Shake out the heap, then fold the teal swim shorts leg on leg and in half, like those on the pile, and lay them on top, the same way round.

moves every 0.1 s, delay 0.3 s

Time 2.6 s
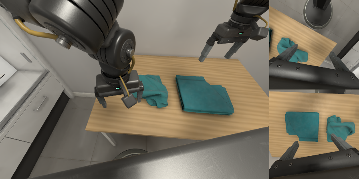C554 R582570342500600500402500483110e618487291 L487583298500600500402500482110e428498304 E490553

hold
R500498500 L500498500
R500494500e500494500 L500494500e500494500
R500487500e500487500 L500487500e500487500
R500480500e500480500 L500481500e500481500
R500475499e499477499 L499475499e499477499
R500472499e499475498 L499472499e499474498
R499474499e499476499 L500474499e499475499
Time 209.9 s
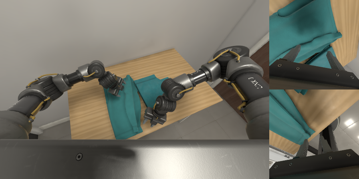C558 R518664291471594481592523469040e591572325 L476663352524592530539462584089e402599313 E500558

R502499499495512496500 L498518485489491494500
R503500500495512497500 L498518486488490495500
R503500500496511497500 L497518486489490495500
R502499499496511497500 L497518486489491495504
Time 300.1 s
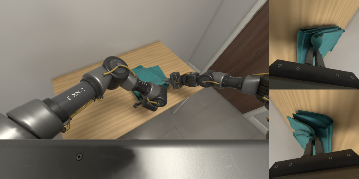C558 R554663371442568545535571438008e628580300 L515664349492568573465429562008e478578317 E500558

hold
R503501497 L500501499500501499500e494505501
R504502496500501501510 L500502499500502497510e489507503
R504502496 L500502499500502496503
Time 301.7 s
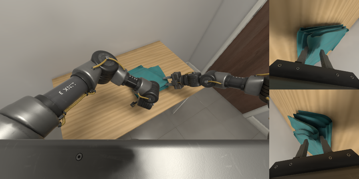C558 R556662370441568545534571438040e629579298 L515662349504571571462436567040e468576323 E500558

R505491493498499500504 L500491493499501497500
R504490493498499500500 L501490493499501497500
R504489494497499499503 L500489493498502497504
R505481499496499499500 L494480494497501497500e491482508
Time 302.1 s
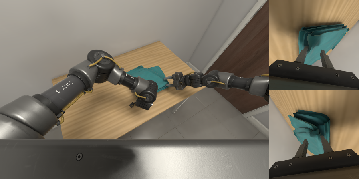C558 R557660367442568544534570437043e632577297 L515660346509572569461438569044e464576324 E500558

R507471506494498498500 L488471496496501497500e491465511
R508465510493498498500 L484465497496500497500e494452511
R510465510493499498500 L481465498496500498500e495444509
R513471507494500499500 L474471498496501499500e486449509
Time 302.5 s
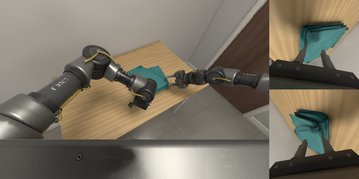C558 R559655365441570541536567435047e634573296 L514655344513573567460442571048e461572326 E500558

R517478505496501499503 L467478497495503500503e469462510
R520483504 L462483496495505501500e456474509
R519483505499502500500 L461483497496505501500
R519483504 L461483498496505500500
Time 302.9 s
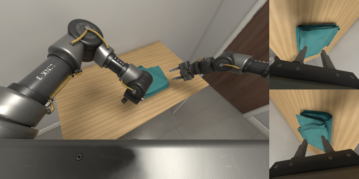C558 R564641369443575533538560430047e635563298 L505641343516576563459447575048e458553330 E500558

R520483505499502500500 L462483497496505500500
R521483504498502500500 L463483497496505500500e435491497
R520482504 L462483496496505500500
R520483504499502501500 L461483497495505500500
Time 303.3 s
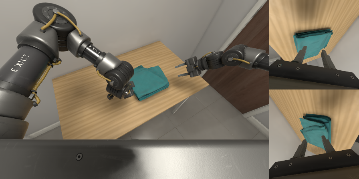C558 R572634371443575533536559428050e638559296 L490634341520580557465452580051e440544333 E500558

R518483505499502501500 L464484497496505500500
R512490502 L477490498
R506495501 L491496499499502500500
hold
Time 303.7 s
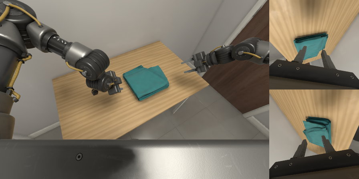C558 R580628373444575534534558426050e640555293 L475627340524583551471456585051e414540331 E500558

hold
hold
L499500500
hold
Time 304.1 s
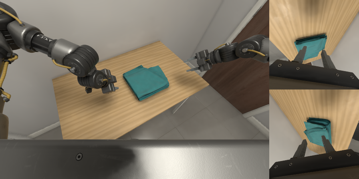C558 R582626373444576534533558425050e641554292 L472626340525584549473458586051e403539328 E500558

R498500499
hold
hold
hold
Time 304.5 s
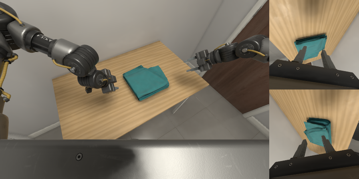C558 R582626373444576534533558425050e641554292 L472626340525584549473458586051e403539328 E500558

hold
hold
hold
hold
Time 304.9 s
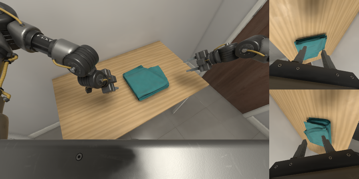C558 R582626373444576533533558425050e641554292 L471626340525584549473458586051e403539328 E500558

hold
hold
hold
hold
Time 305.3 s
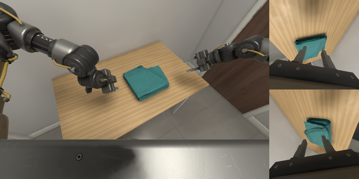C558 R582626373444576533533558425050e641554292 L471626340525584549473458586051e403539328 E500558

hold
hold
hold
hold
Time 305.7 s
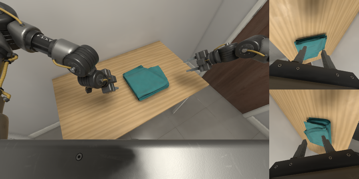C558 R582626373444576533533558425050e641554292 L472626340525584549473458586051e403539328 E500558

done
